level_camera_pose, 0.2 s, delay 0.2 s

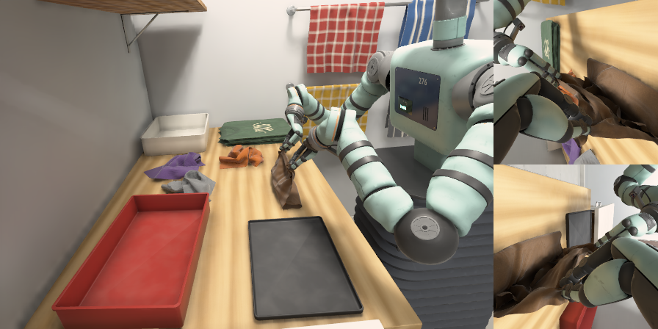R 108 365 884, -59 78 -23, 32 -3 -95, 0, tips 11 36 104, 19 43 106, 3 36 104. L 118 357 736, -62 79 6, -13 -2 -99, 0, tips 12 -34 105, 18 -39 105, 4 -40 105. Base. Camera 1258, -2 43 90, 100 5 0
R527591471441578477532497405000t500500500i500500500m500500500 L529589434438579506487498401000t500500500i500500500m500500500 B500500500

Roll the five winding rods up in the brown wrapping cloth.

R530591471438575477533497406000t504526486i496479489m501494496 L532589434435576507487498401000t504472485i497518490m500510495
